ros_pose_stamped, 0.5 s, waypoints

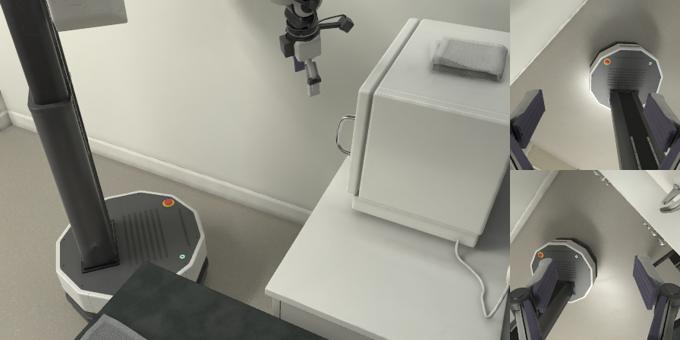R 484 -492 1103, 19 20 -96, 1 -98 -20, 76. L 448 246 1085, 0 0 -100, 0 -100 0, 96. Camera 92 -1403 1642, 22 75 -63, 95 -30 -2
right_pose: {position: {x: 0.4842, y: -0.4924, z: 1.1034}, orientation: {x: -0.990, y: 0.005, z: -0.093, w: 0.102}}
right_gripper: {position: 0.0764}
left_pose: {position: {x: 0.4478, y: 0.2461, z: 1.0852}, orientation: {x: -1.000, y: 0.000, z: 0.000, w: 0.001}}
left_gripper: {position: 0.0960}

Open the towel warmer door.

right_pose: {position: {x: 0.5422, y: -0.4800, z: 1.0383}, orientation: {x: -0.947, y: 0.024, z: -0.283, w: 0.153}}
right_gripper: {position: 0.0641}
left_pose: {position: {x: 0.4473, y: 0.2467, z: 1.0852}, orientation: {x: -1.000, y: 0.000, z: 0.000, w: 0.000}}
